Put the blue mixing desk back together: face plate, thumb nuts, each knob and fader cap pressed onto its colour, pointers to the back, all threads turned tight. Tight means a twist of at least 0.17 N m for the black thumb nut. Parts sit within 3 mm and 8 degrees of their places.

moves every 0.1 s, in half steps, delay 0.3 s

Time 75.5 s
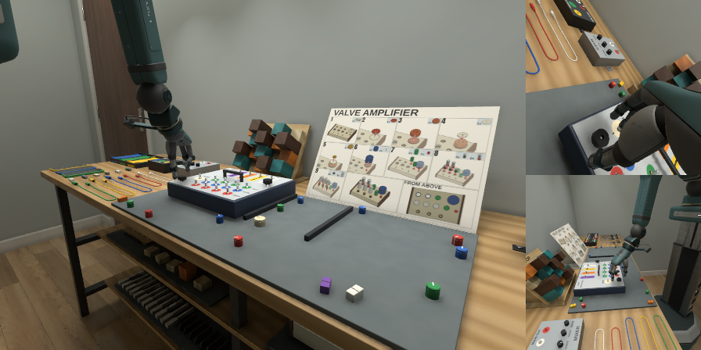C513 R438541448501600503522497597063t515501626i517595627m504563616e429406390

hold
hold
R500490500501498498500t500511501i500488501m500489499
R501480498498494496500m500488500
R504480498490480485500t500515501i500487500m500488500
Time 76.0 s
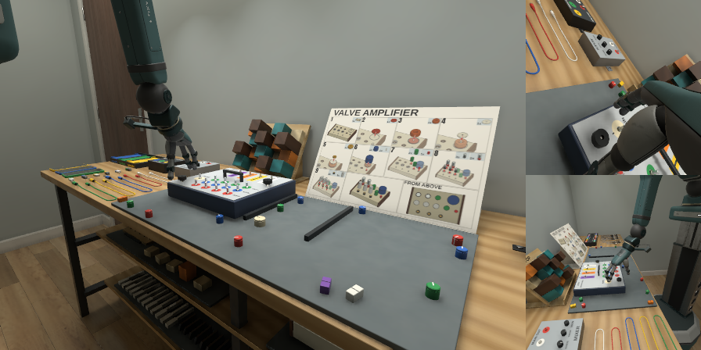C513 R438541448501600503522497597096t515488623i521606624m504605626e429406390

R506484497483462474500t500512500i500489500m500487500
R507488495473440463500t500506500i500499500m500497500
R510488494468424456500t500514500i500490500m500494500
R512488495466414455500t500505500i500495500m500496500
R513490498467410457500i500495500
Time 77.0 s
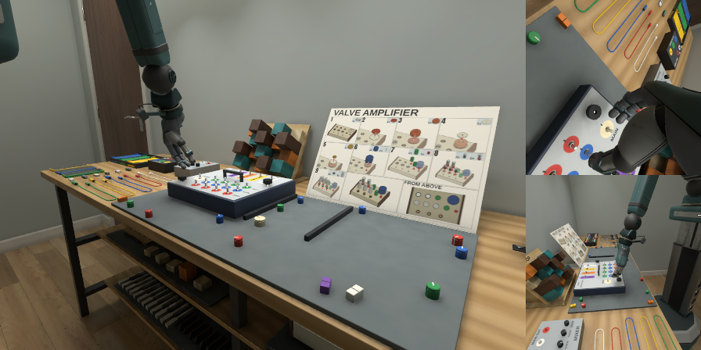C513 R444534446557582499437544564055t515513624i521582625m504585625e426400388

R500498512472400481500
R498498511473400487500
R494502510476400490500
R492506509478408494500
R493508508480422498500
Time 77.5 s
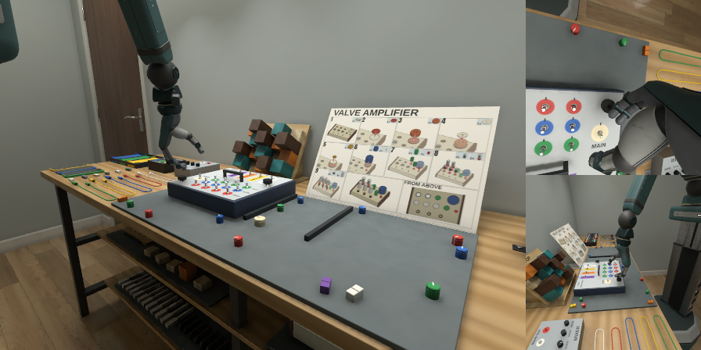C513 R445532450560573531425566490056t515511624i521583625m504583625e425402389

R495510504486448501500
R496512502493472500500
hold
R500502500500496500500
hold
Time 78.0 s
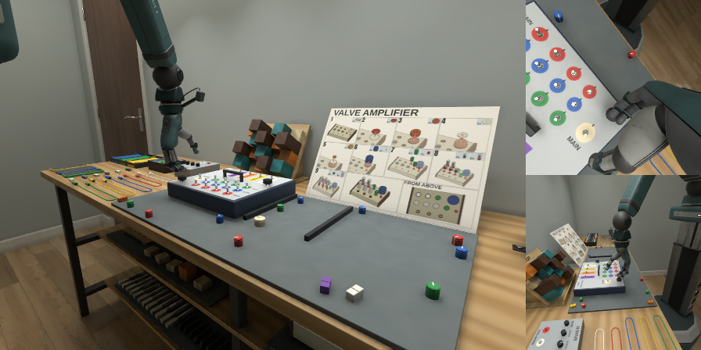C513 R442534453529580553461560430057t515511624i521583625m504583625e425408391

hold
R500514496
R500526493
R500522496
R501514498500508500500
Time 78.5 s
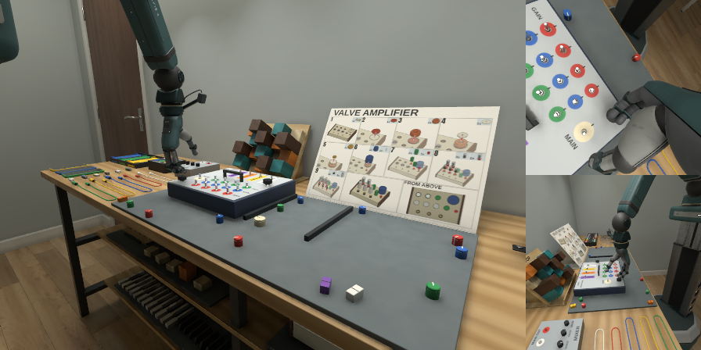C513 R442535453527580553464560429057t515511624i521583625m504583625e425409392

R506512497500550500500m500504501
R510510492501592498500i501506501
R509510489501612498500i501508501m499506502
R508510486501618498500i501509501m499507502
R506512485501620498500
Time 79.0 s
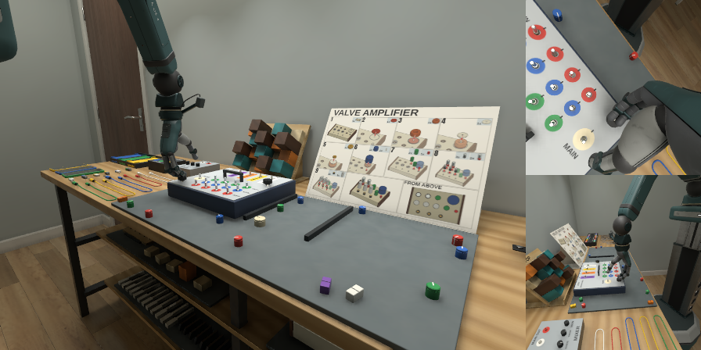C513 R442538451535580548453559435052t515511624i520578625m504579624e425410392

R505512484501620498500i502510501m499507502
R500514484501622498500i502510500m499507502
R498514483500622500500i502510500m499507502
R495514485500622500500i502511500
R492516486500622500500i502511500m499507502
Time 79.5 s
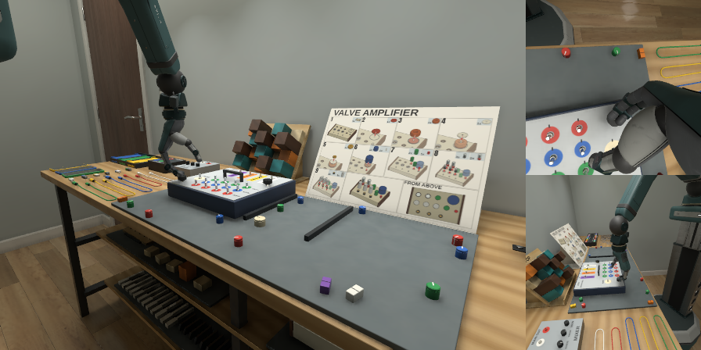C513 R443537446560580492421560510055t515511624i520580625m504581625e425412393

R490516489499622502500i502511500
R488516493497622501500
R489516496497622501500i501512500
R488516497497620501500
R487516502496620502500m498508501
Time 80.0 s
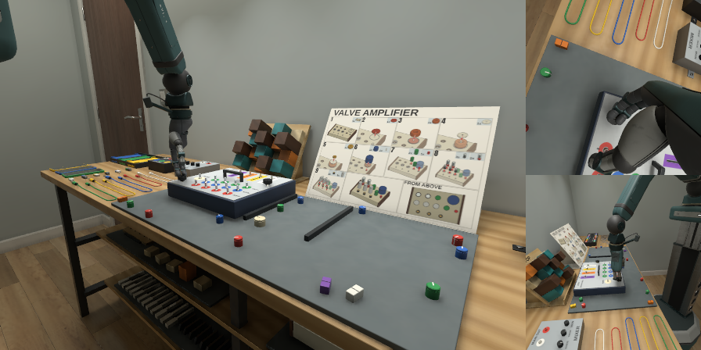C513 R439537441519580444475559576056t515511624i522581625m505582625e428412392

R490516506496620502500i500513499
R493516508496620502500i500514499
R495514509496618502500m498509501
R498514508496618502500i500515499
R501514510496618502500i500516499m498510501
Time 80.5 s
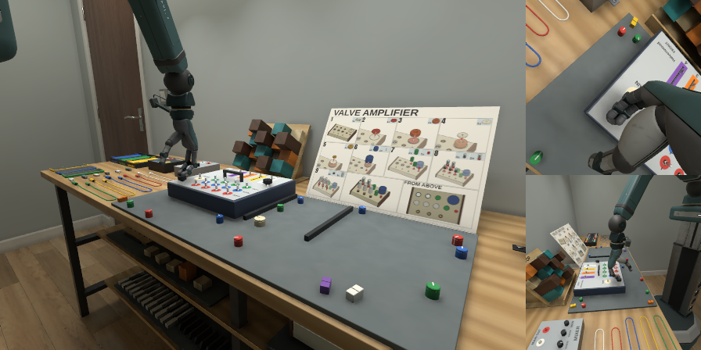C513 R433537444454581464562559552055t515511624i522580625m504581625e429409391

R504514509495616501500
R507514509496616502500m498511502
R510514506496616502500i500516500
R512516503497616501500i500517500m499511502
R513516501497616501500i500517499m499512501
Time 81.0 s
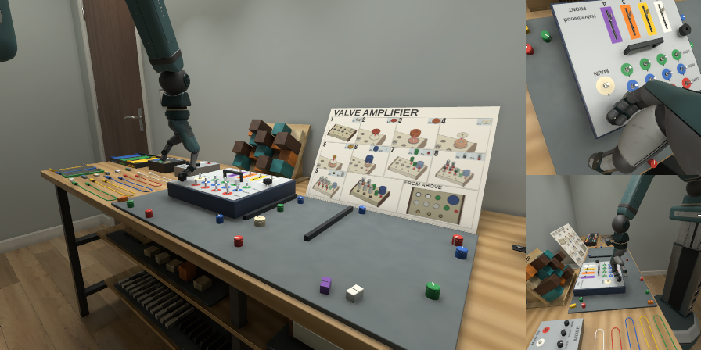C513 R433537451445580524574560470055t515511624i521581625m504581625e428408391

R513516498497608501500
R507516495497568501500
R503516495497526501500i501518499
hold
R499516495500502500500i501518498m500512500
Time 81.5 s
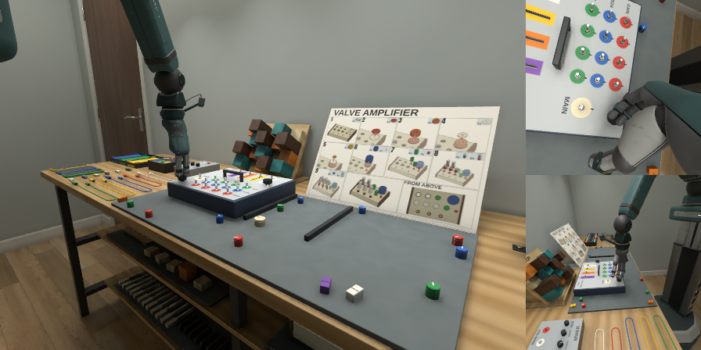C513 R437537454486580559519561423056t515511624i521581626m503582626e426408391

hold
Ri501518498
hold
R500514496i501518499m500512501
R500504496i501519499
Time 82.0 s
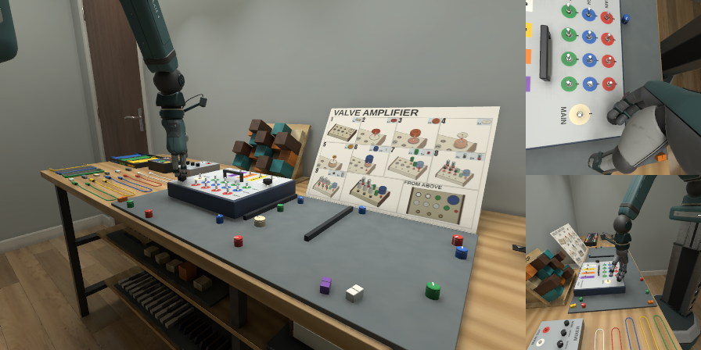C513 R438537454493580560510560421057t515511624i521582625m504583625e426408391

R501494498
R501494498i500516498m500508501
R499496497500492500500m501503500
R495500497500452500500i500507499m501499500
R489502496500410500500i500502500m500493500
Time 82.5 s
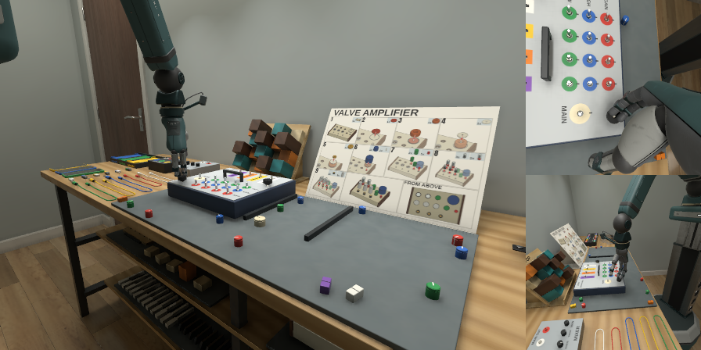C513 R438536454492580559510560421065t515511624i522591626m504592626e425407391

R488502493500390500500i501499500m500491499
R488504493502386501500i501496500m500492499
R489504491502386501500i501494500
R490502489502386501500i501493501m500498500
R494502487500386500500i500492501
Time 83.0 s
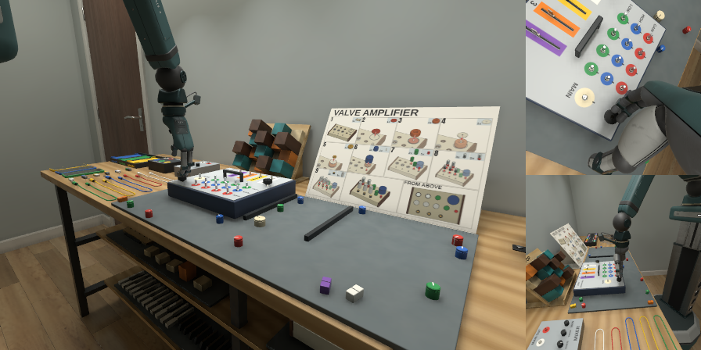C513 R434535452453580537562560449064t515510624i521594625m504585625e427406390

R497500485500386500500i500494500
R502500485502384501500i499496500
R505500484502384501500
R506502485500384500500i500499500
R510500487500382500500
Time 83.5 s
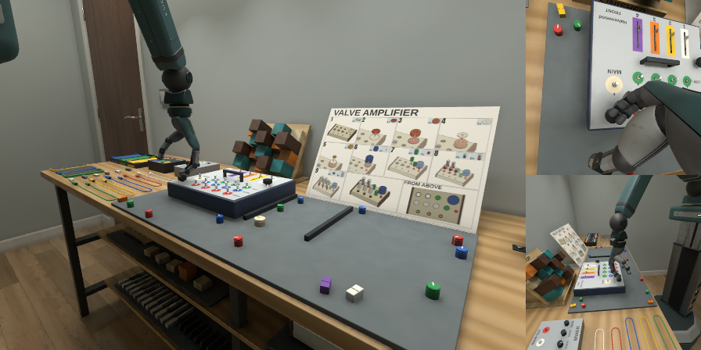C513 R432536446442580483577560522058t515511624i521585625m504583625e429408390

R512500491500382500500
R515500495500382500500
R516502496500382500500
R517502498500380500500
R515500502500380500500
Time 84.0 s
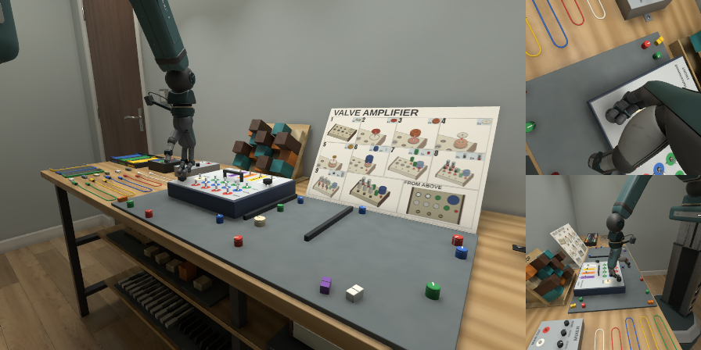C513 R437536441495580440507560580057t515511624i521583625m504583625e429411392

R515500506500380500500
R513500510500380500500
R511500513500380500500
R507500516500380500500
R504502514500382500500
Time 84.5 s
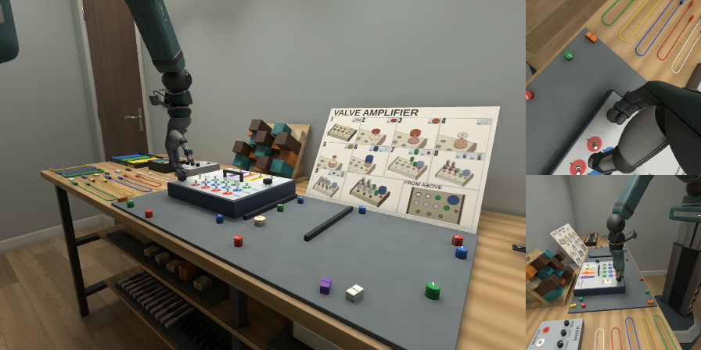C513 R443536443552580469431560541057t515511624i521583625m504583625e427411392

R501502514500382500500
R498500515500382500500
R494500515500382500500
R490500513500392500500
R493500508500432500500
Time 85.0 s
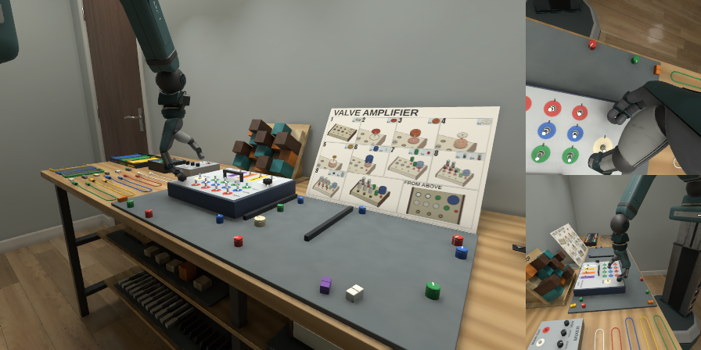C513 R444536449554580527429560465057t515511624i521583625m504583625e425410392

hold
R500500500500496500500
hold
hold
R501510498
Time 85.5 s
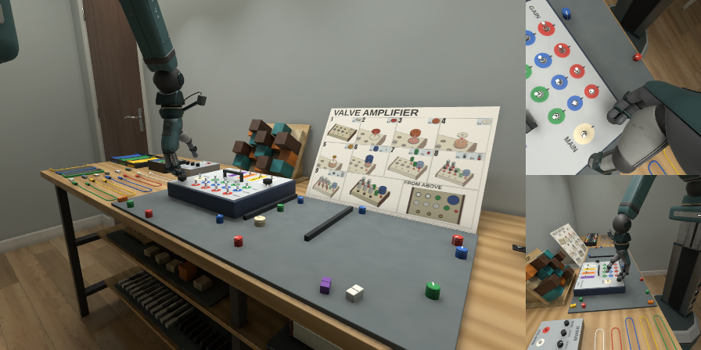C513 R442536453528580554463560429057t515511624i521583625m504583625e425408392

R499518497
R499516497
R501514498500508500500
R506512497500548500500i500505501m500504501
R510512492500592500500m500506501
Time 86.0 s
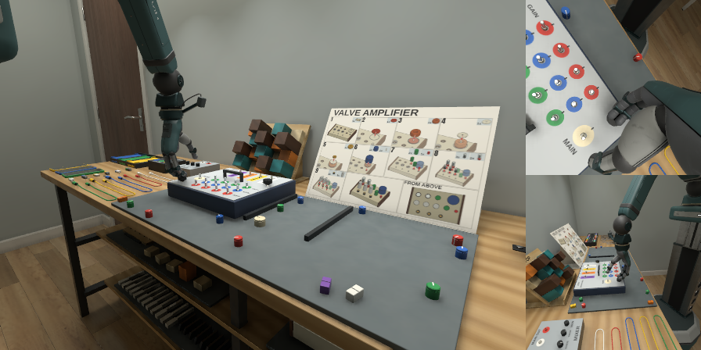C513 R441538452527580554464560429054t515511624i521580625m504580625e425409392

R509510489500614500500i500508501
R508512486500618500500i501509501m500507502
R506512485500620500500i501510501m500507502
R503512483501620498500i501510500m499508502
R500514484501622498500i501511500
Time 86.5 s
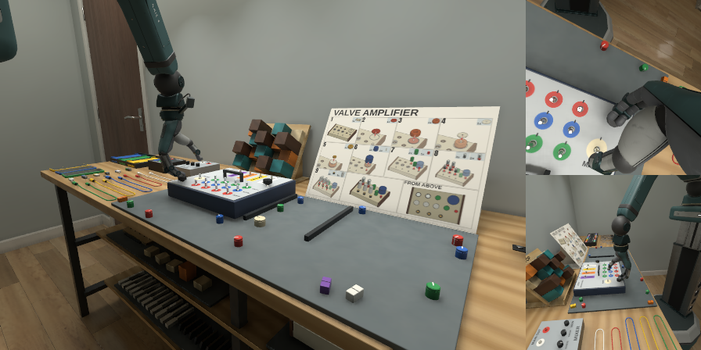C513 R443538449555580524427560466053t515511624i520578625m504580624e425411393

R498514483500622500500
R495516485500622500500i501511500m499507502
R491516488500622500500i501511500
R490516489497622501500m499507502
R488516493497622501500i501512499
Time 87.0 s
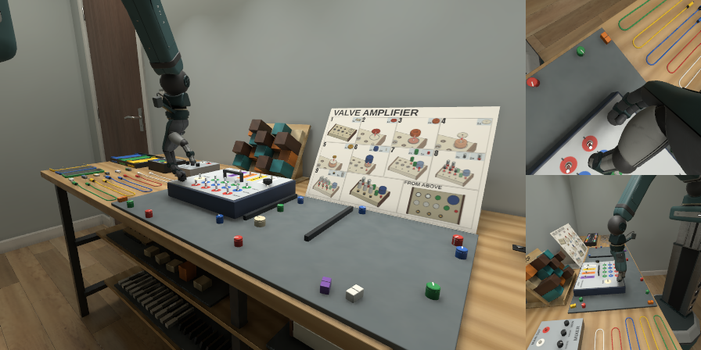C513 R442537443547580462438560551056t515511624i521581626m504583625e426413393

R489516496497622501500
R489516498497622501500i501513499m498507501
R490516501496620502500
R491516504496620502500i500513500
R493516508496620502500i499513500m498508502
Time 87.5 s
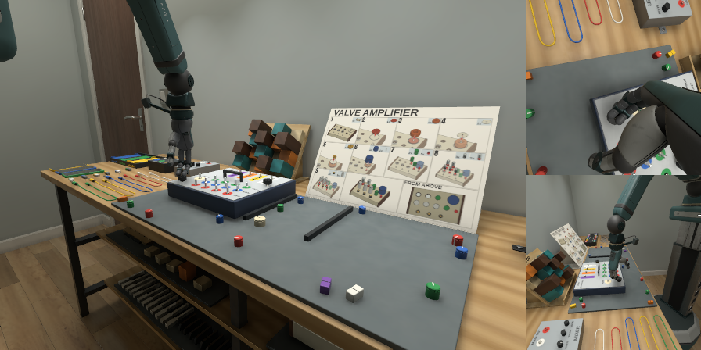C513 R435537442480581445527559576056t515511624i522581625m505582625e429411392

R496514507496620502500i499514500
R499514509496618502500m497509502
R502516508495616501500i499515499
R505516507495618501500m498510501
R506516506496618502500i499516499m498511501
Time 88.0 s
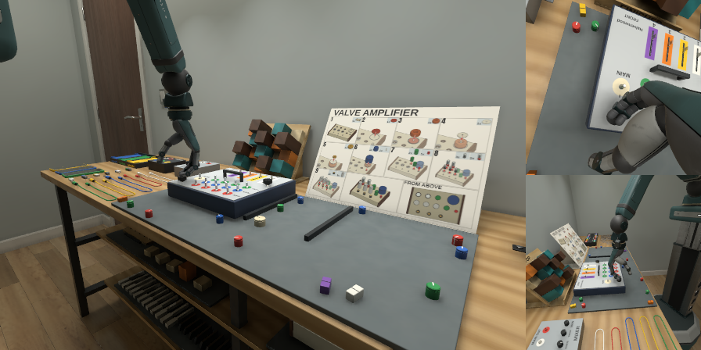C513 R432537447442581487578559521055t515511624i522581625m504581625e429409391

R510516503496616502500
R511516502496616502500i500517499m498512501
R512516500496616502500m499512501
R511516497497608501500m499512501
R507516495497570501500i500518499m499512501
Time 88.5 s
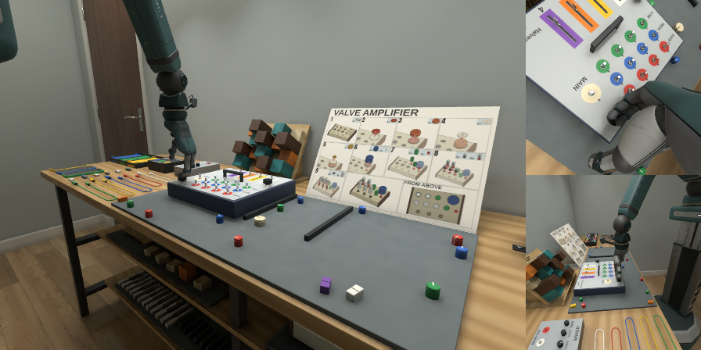C513 R435537453464579549548561437055t515511624i520581625m503581625e427408391

Rm499512501
Ri501518499m499513501
Rm500513501
R499514495i501518499
R500504496m500513500
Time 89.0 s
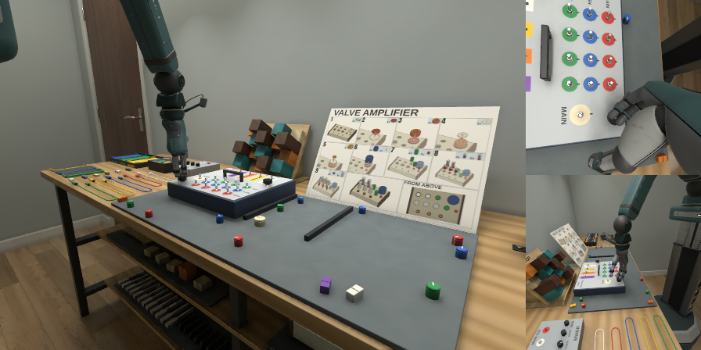C513 R438537454492580560510560421056t515511624i521582625m503582625e426408391

R499494497i501518499
R499494497
R499498497500494500500m500504500
R495500497500454500500i500506499m500499500
R489502496500410500500i500503499m501492500
R488504493500390500500i500500499m501490500
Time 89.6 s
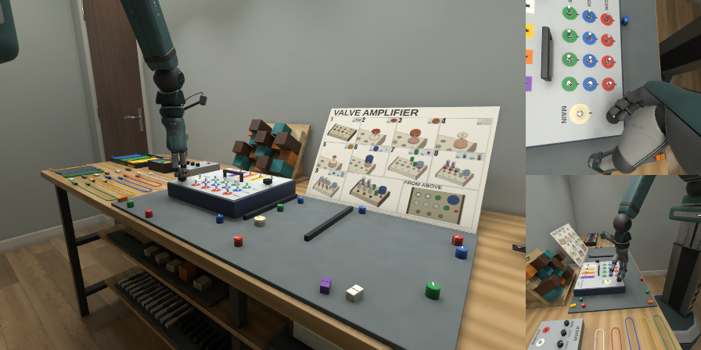C513 R438536454492580560510560421067t515511624i521592626m504593626e425407391

R488504493500386500500i501498500m500491500
R489502491500384500500i501496500
R490502489502384501500i501494501
R494502487502386501500i500492501
R497500485500386500500i500493501
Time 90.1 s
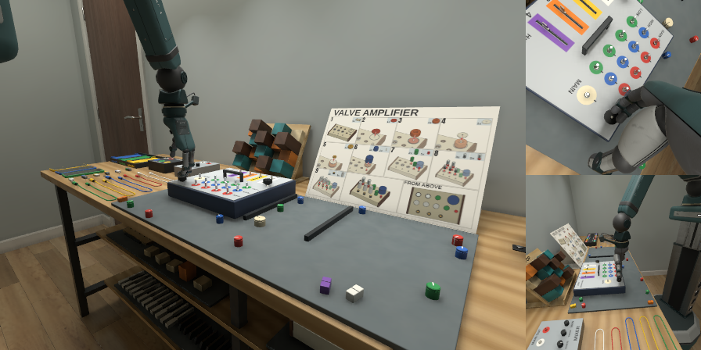C513 R433536451450580532567560456063t515510624i521593625m504584626e428407390

R503500483500384500500i500495500
R505502484500384500500
R506502485500384500500
R509500489500382500500
R512500491500382500500
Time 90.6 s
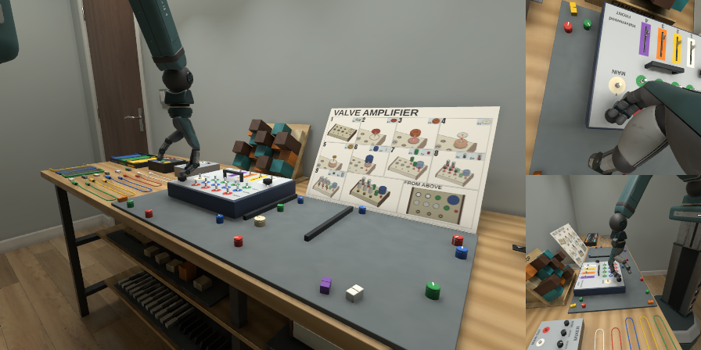C513 R433536445447580471570560538058t515511624i521584626m504583626e429409391

R516500493500382500500
R516502496500382500500
R516502500500380500500
R515500502500380500500
R515500506500380500500
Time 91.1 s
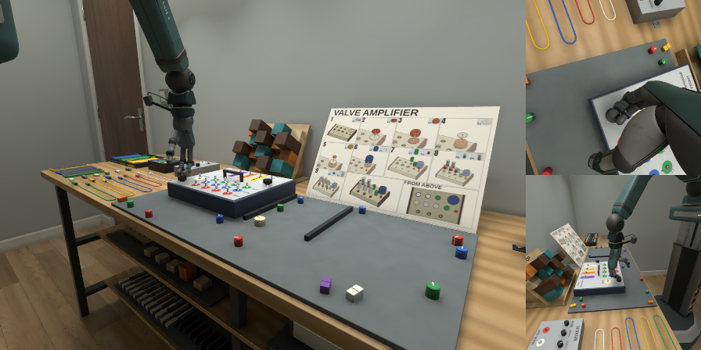C513 R437536441495580440507560579057t515511624i521583625m504583626e429411392

R513500510500380500500
R509500512500382500500
R506500513500382500500
R505500515500380500500
R502500517500380500500
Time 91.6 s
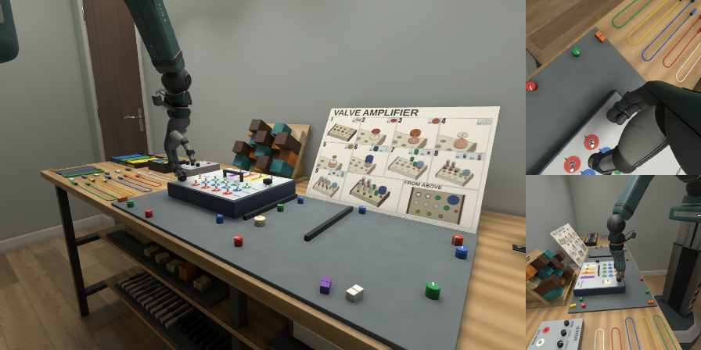C513 R444536444555580475427560533057t515511624i521583625m504583626e426411392

R497502517500382500500
R494502515500384500500
R491500511500392500500
R494500506500432500500
R498500503500476500500
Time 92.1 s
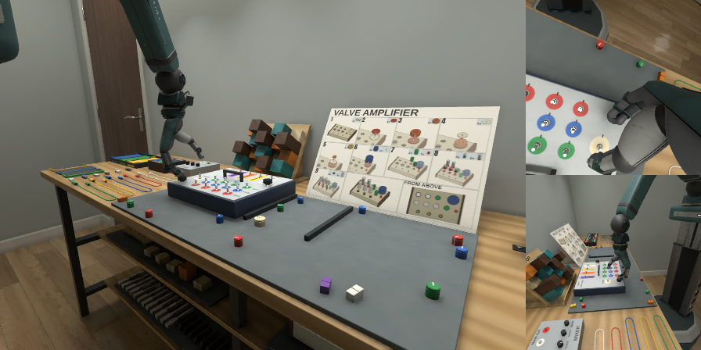C513 R443536451547580538438560450057t515511624i521583625m504583626e425409392

hold
R500500500500500500500
hold
hold
R501508498
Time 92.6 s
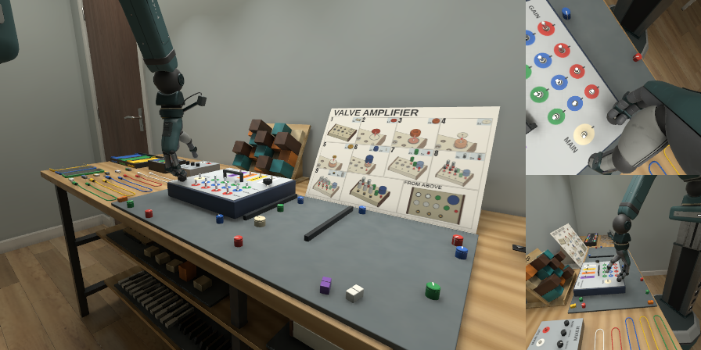C513 R442536452527580554464560429057t515511624i521583625m504583626e425409392

R499518497
R499516497
R501514498500508500500
R505514496500548500500i500505500m501504500
R510512492500592500500m501506501
R509510489500614500500i500508501
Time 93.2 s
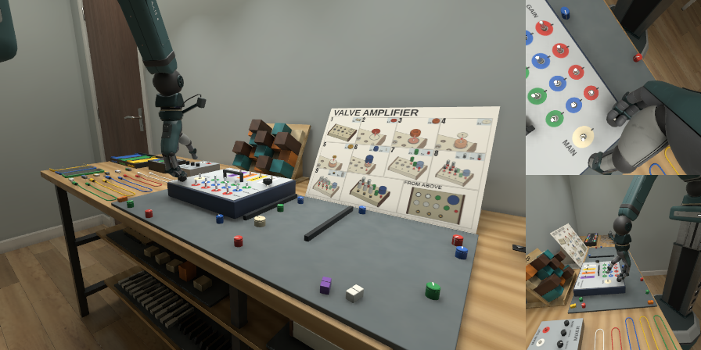C513 R441538452528580553463560429054t515511624i521579625m504580625e425410392

R508512486500618500500i500509501m500507502
R505512484501620498500i500510501m500507502
R503512483501620498500i500511500m500508502
R500514484500620500500i501511500
R498514483500622500500i501511500m500507502
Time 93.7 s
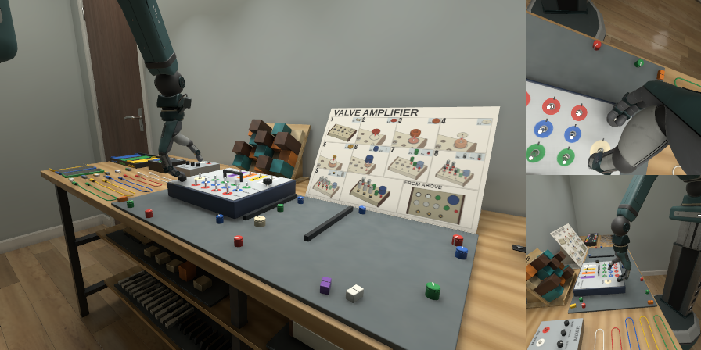C513 R443538448557580518424560475053t515511624i521578625m504580624e425412393

R495516485500622500500i501511500m500507502
R492516486500622500500i500511500
R490516489497622501500i500511500
R488516493497622501500i500512500m499506502
R489516496497622501500
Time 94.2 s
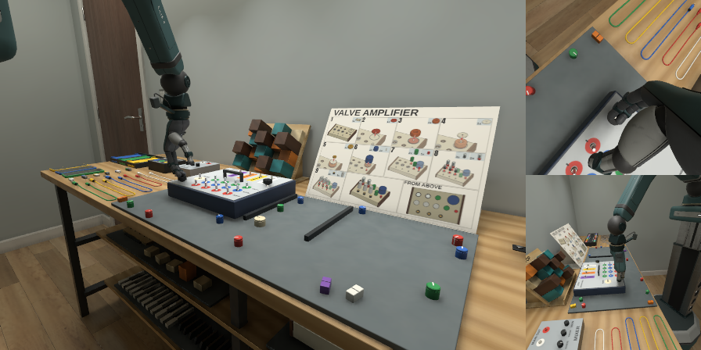C513 R441538442542580457444560558056t515511624i521581625m505583625e427413393

R489516498497622501500i500512499
R492516502496620502500i499513499m498506502
R494516503496620502500
R494516506496620502500
R494516506495620501500i499514499m497508501
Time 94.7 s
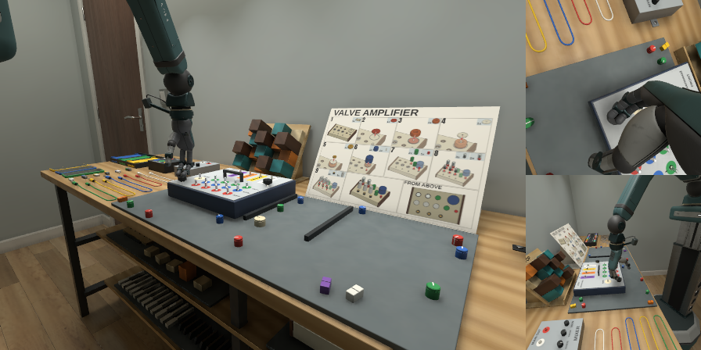C513 R434538442474581447535559573056t515511624i522581625m505582625e429411392

R499516506495618501500m497509501
R500516507496618502500
R503516506496618502500i499515500m498510501
R506516506495616501500m498511501
R510516503495616501500i499516500
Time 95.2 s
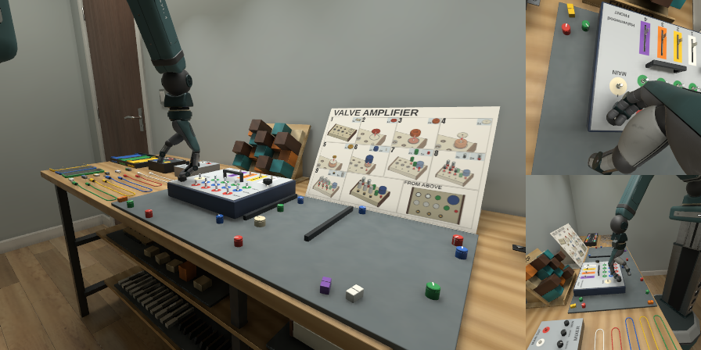C513 R432538447441580493579560513055t515511624i521581625m504581625e429409391

R511516502496616502500m498511501
R512516500497616501500i500517499m499511501
R511516497497608501500m499511501
R507516495497570501500i501518499m500511501
Rm500511501
